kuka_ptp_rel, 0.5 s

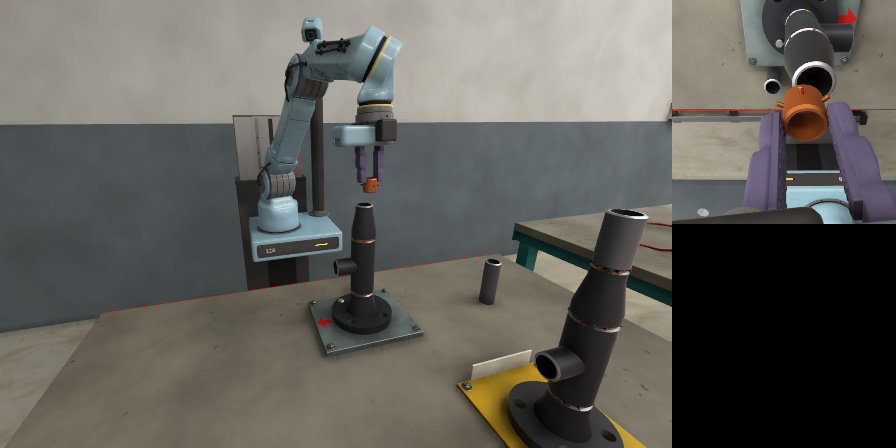R joints -18 34 -12 65 -20 91 -31, 647 122 313, 8 1 -100, 19 -98 0, 25. Torso joints 439. Base. Camera 1163 -113 406, -91 28 -32, 29 96 0

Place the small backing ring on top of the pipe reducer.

PTP_REL {A1 0.48, A2 -0.23, A3 0.12, A4 2.87, A5 1.45, A6 -3.42, A7 0.85}
GRIP(0.0)
